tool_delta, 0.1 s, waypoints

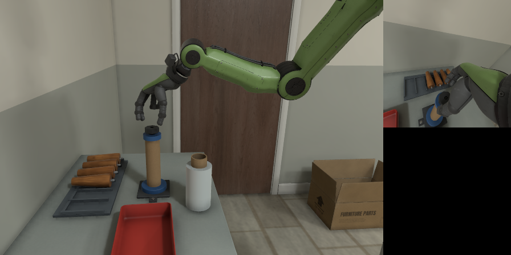R -118 210 742, -16 96 -21, -80 0 61, 64, tips 15 7 124, 24 86 125, 6 86 125, -10 40 66. Camera 1251, 0 30 95, 100 -1 0

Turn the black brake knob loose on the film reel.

R493499505500500500501t500499500i500501500m500500500r500500500
